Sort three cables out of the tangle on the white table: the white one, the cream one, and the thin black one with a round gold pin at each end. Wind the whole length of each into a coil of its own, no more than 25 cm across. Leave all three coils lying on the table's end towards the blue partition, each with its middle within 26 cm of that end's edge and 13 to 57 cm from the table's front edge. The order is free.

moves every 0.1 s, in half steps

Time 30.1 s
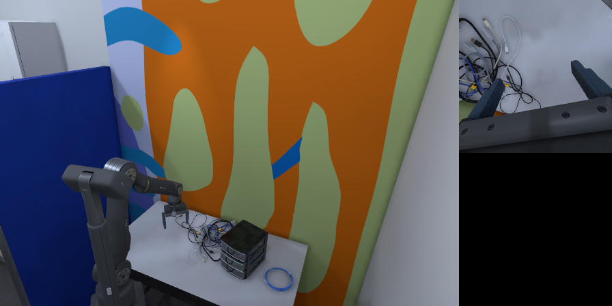C525 R437754564500600500407500463110

hold
R512500505500498500500
R528502515500496500500
R549502524500494500500
R568502535500492500500
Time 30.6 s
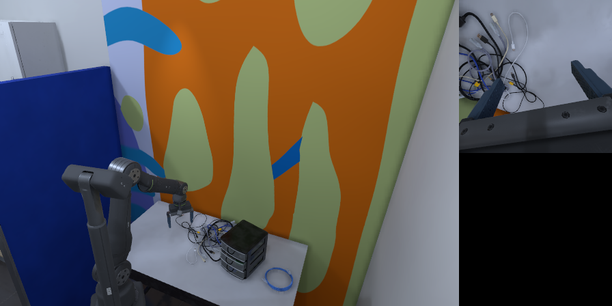C525 R445754567500600500408500460110

R587504543500488500500
R600504549499486498500
R609504554495486496500
R612506555491486491500
R614506556484484486500
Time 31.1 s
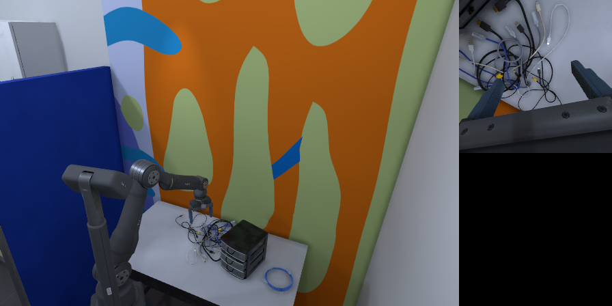C525 R473756581504600495414501448110

R614504556479484482500
R613504556478486480500
R612504555478486480500
R604504552480486483500
R591504545486488489500
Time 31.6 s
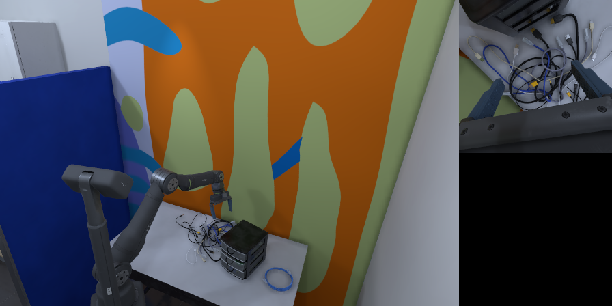C525 R500757594519596478422501438110

R572504535490490494500
R555502528494492497500
R532500517
R514500506
R503500501
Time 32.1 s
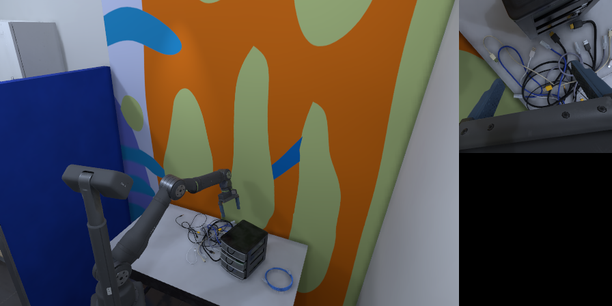C525 R513757599522594474425500434110

hold
hold
hold
R521508501504494503460
R546516501507486510460
R570526500511480517460
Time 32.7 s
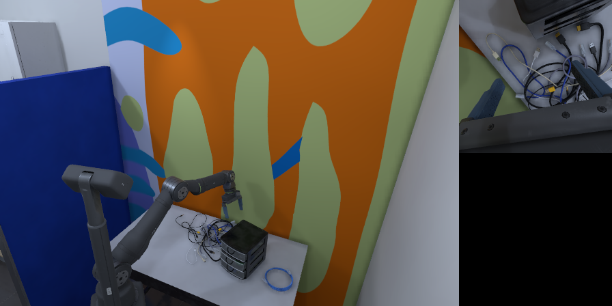C525 R519759600520596479430499429106

R588534500512476519500
R609544497513470511460
R621550498509466500460
R623556499500464478500
R615566501490466460500
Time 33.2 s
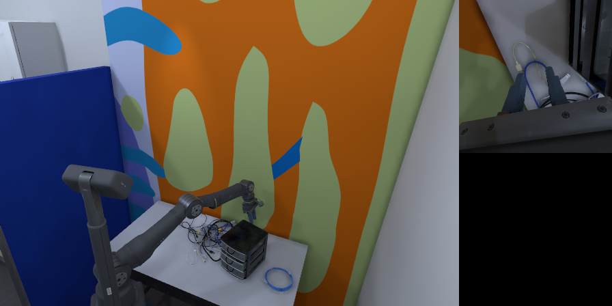C525 R549772599526596490454503411034

R583578500483476459500
R546588501479486468500
R517578502484494479500
R505560502492500488500
R500528500
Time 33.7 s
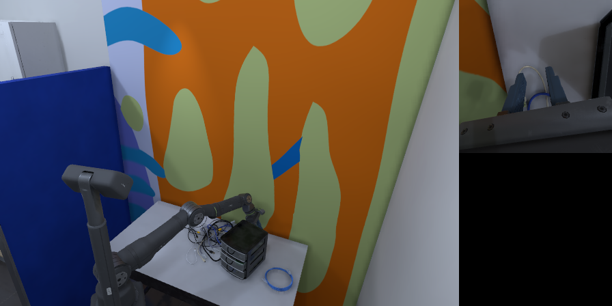C525 R558791598546587481462500408034

hold
R498500501
hold
hold
hold
R498518496501498502486
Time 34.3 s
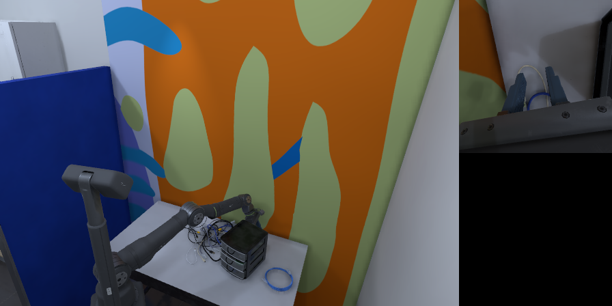C525 R558792598546587481462500408034

R495538494502494504500
R494548492503494505500
R495546496
R498538496
R499530498
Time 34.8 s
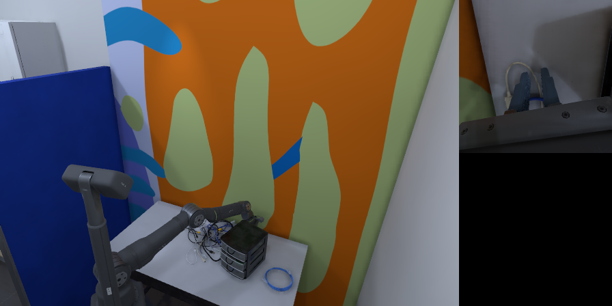C525 R557803597544588484465500406020

R502522499
R500520500
R500512500
R500514500
hold
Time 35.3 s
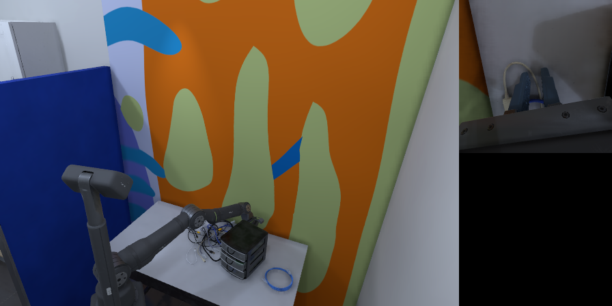C525 R557805597545588483465500406020

hold
R500506500501498502496
R500502500
R500500500500500500496
hold
R500500500500500500496
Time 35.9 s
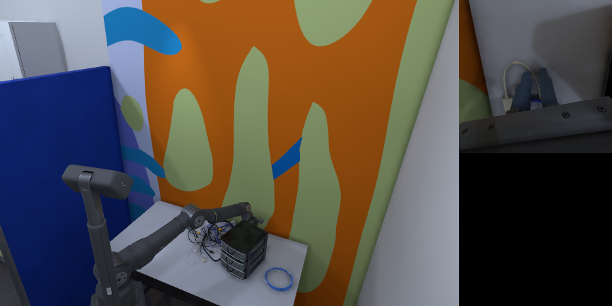C525 R557805597544588484465500406016

hold
R500500500500500500497
hold
R500500500500500500497
hold
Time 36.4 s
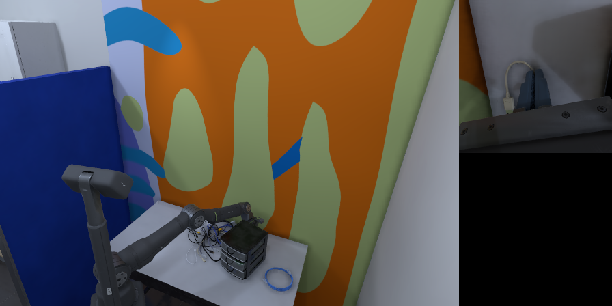C525 R557805597544588484465500406003

hold
hold
R509480500497500495497
R520458499496500488500
R532442497496498484500
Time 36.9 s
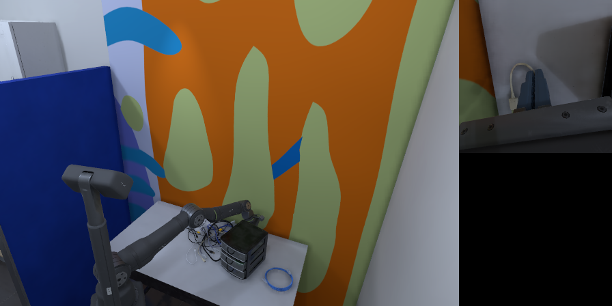C525 R560799597549585482466500406003

R544434493497498481505
R553434488502496481500
R560440485504494482500
R562446481506492486505
R562450481507492487500
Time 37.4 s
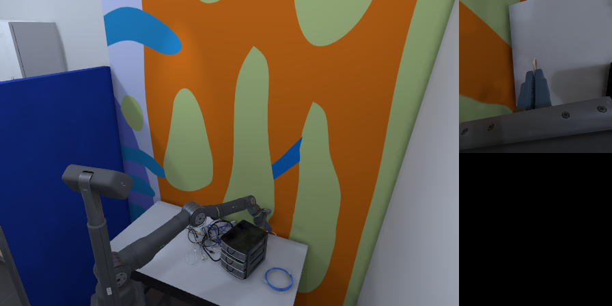C525 R575783593562577487471507405003

R563456474507492492500
R563458470509490495500
R562460463510490497500
R558462461509490495500
R557468454507490496500
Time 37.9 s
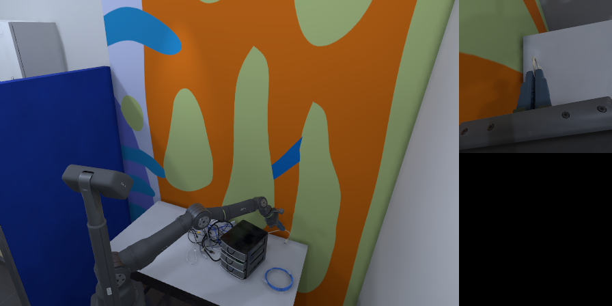C525 R591772583566575498480516403003

R556472451504490498500
R554476447501490497500
R549482447500492496500
R544486450499494494500
R534490462500496496500
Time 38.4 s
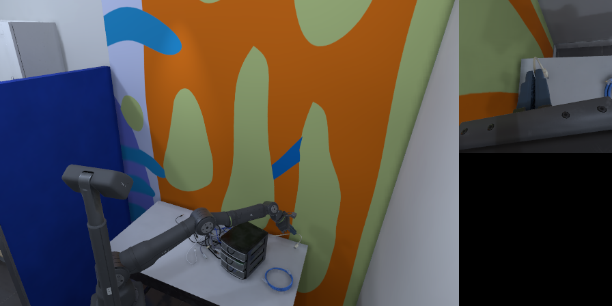C525 R604767569569573504488517402003

R520492478
hold
R500500500
R500502500
hold
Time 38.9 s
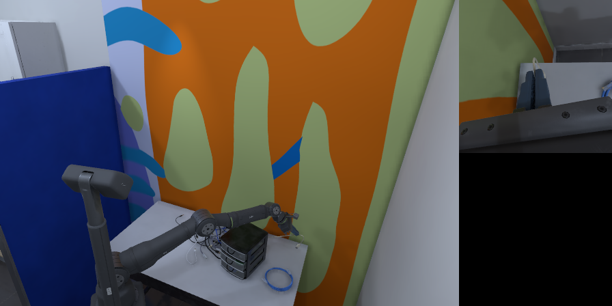C525 R606766568569572504488517402003

hold
hold
hold
hold
hold
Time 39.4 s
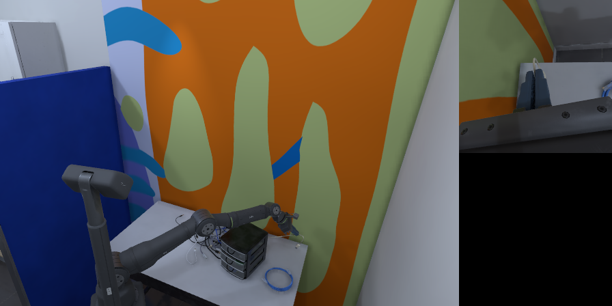C525 R606766568569572504488517402003

R510484497503496496500
R520464492505492493500
R531442486510490488500
R536424486514488484500
R530408489517486485500
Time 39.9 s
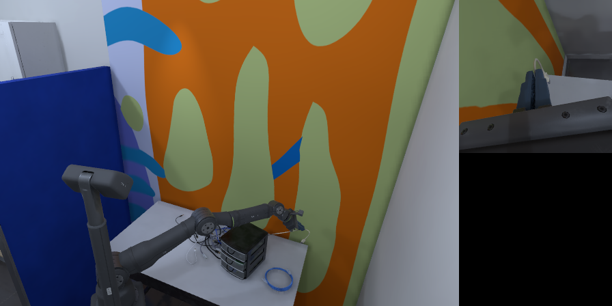C525 R612753565575564516499526403003

R522398495518484486500
R513402500517486489500
R508410503517488489500
R506424503513492491500
R505448502506496495500
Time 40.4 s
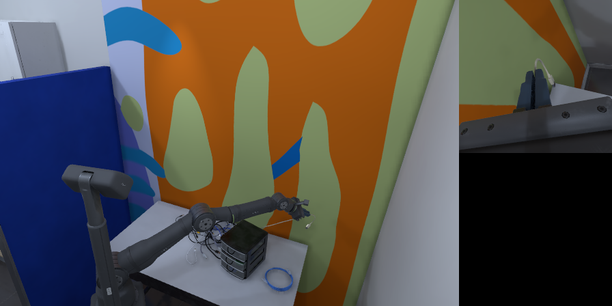C525 R615729565578554532512538408003

R502474504503498496500
hold
R500500500
hold
hold
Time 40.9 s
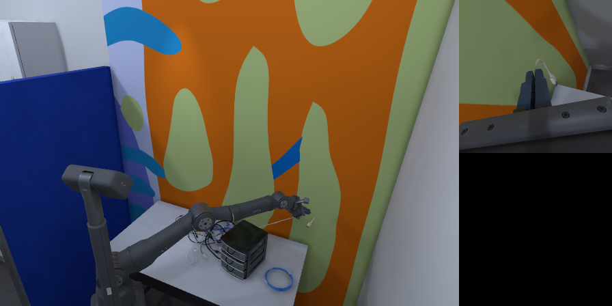C525 R615727565578553533513539409003

hold
R502500499
hold
hold
hold
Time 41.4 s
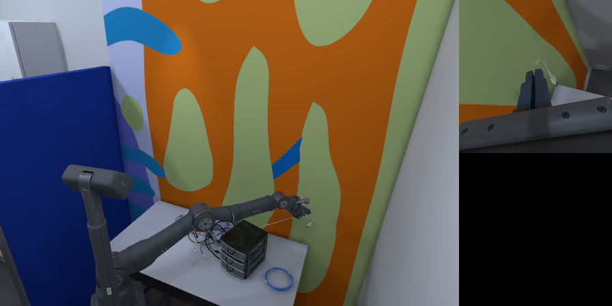C525 R615727565578553533513539409003

hold
R491480505501498502500
R481458507499498503500
R469434514497498504500
R460420518497496504500
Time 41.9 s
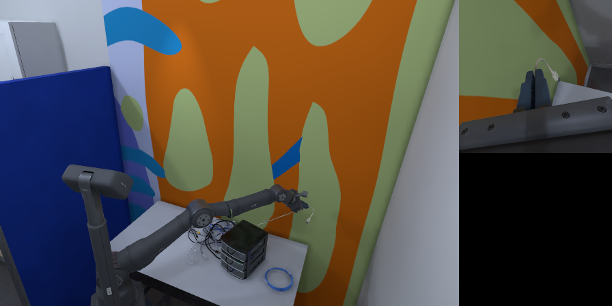C525 R610717568577555534513538409003

R448394522499494503500
R440382524499494503500
R432378531498494501500
R424376535498492501500
R415384535499490503500
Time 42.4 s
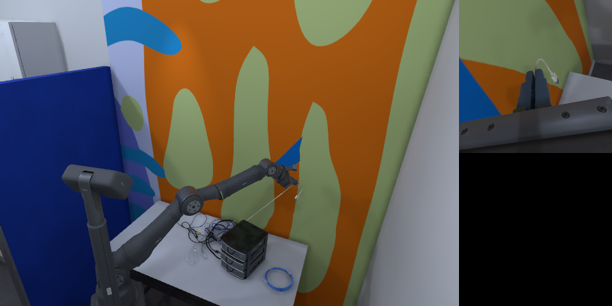C525 R592685576573556538519537409003

R409390538499490503500
R408392539498490501500
R404394541500488500500
R403394539502488499500
R401396540504488498500
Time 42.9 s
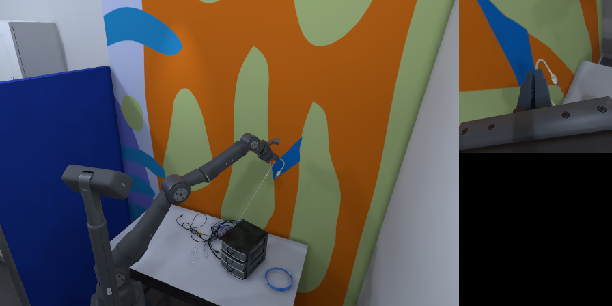C525 R569659585569557545527537411003

R395398541503488496500
R391402537503486496500
R389410533501486497500
R390418530502486499500
R399430527502488499500
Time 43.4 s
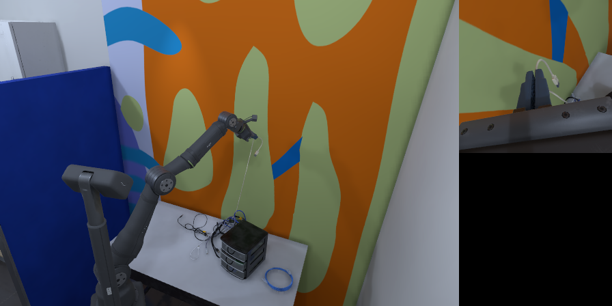C525 R537632596564554555539538416003

R414440520500490500500
R434456516502490499500
R454468511
R474482507502496499500
hold
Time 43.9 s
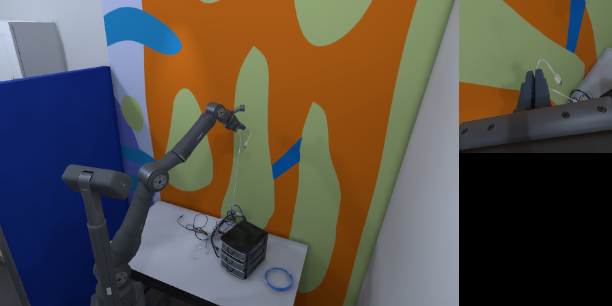C525 R524623600561553559545538419003

hold
hold
hold
hold
hold
